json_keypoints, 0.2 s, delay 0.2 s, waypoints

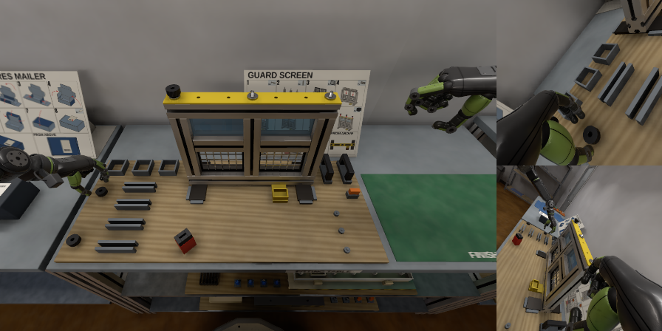R 463 -340 344, 12 32 -94, 32 88 35, 25, tips 16 19 106, 17 75 108, 6 44 74, -10 40 66, -22 39 59. L 517 468 61, 0 0 -100, -91 41 0, 43, tips 15 -18 124, 24 -76 126, 6 -76 125, -10 -40 66, -21 -39 60. Base. Head 0 49. Camera 101 0 626, 66 0 -75, 0 -100 0
{"right": {"points": [448.4, -378.7, 456.4, 455.8, -359.7, 336.0, 470.3, -320.2, 351.5], "thumb": [16.3, 19.2, 106.5], "index": [16.7, 74.6, 108.0], "middle": [6.2, 43.6, 74.1], "ring": [-10.0, 40.2, 65.8], "little": [-21.6, 39.0, 59.4]}, "left": {"points": [517.2, 467.5, 181.1, 488.6, 480.6, 61.0, 546.0, 454.7, 61.1], "thumb": [15.0, -17.8, 124.5], "index": [23.7, -75.8, 125.6], "middle": [6.5, -75.7, 125.0], "ring": [-9.9, -40.1, 65.8], "little": [-21.5, -39.0, 59.7]}, "base": [0.0, 0.0, 0.000], "head": [0.000, 0.849]}

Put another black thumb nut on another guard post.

{"right": {"points": [448.8, -378.2, 456.4, 455.9, -359.7, 336.0, 470.6, -320.0, 351.3], "thumb": [16.2, 19.1, 106.5], "index": [16.7, 74.6, 107.9], "middle": [6.2, 43.7, 73.4], "ring": [-10.0, 40.4, 65.5], "little": [-21.4, 39.1, 59.4]}, "left": {"points": [517.5, 467.6, 148.6, 488.8, 480.7, 28.6, 546.1, 454.7, 28.6], "thumb": [15.6, -17.5, 124.5], "index": [23.6, -75.9, 125.6], "middle": [6.5, -75.2, 125.7], "ring": [-9.9, -40.0, 65.8], "little": [-21.6, -39.8, 58.2]}, "base": [0.7, 0.4, -0.001]}
